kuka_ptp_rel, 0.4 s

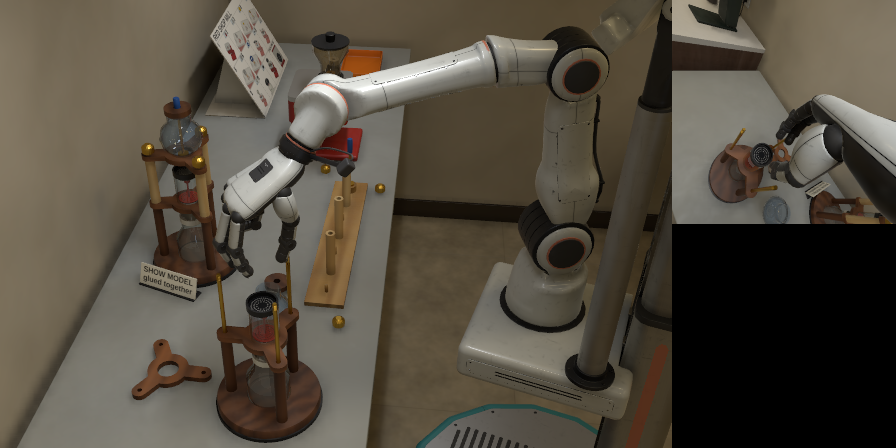R joints -30 -2 104 4 50 -39, 510 340 349, -1 2 -100, 67 74 1, 46, tips 22 32 177, 34 99 178, 9 99 178, -14 57 94, -30 55 85. Torso joints 471. Base. Camera -57 1322 1244, 32 -74 -59, -92 -39 -1

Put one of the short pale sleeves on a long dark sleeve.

PTP_REL {A1 11.95, A2 -3.50, A3 1.67, A4 6.38, A5 8.44, A6 -18.44}
GRIP(34.7)
SET_thumb({thumb_x 0.1, thumb_y 1.2, thumb_z -0.4})
SET_index({index_x 0.0, index_y -1.3, index_z -0.9})
SET_middle({middle_x 0.0, middle_y -1.6, middle_z -0.4})
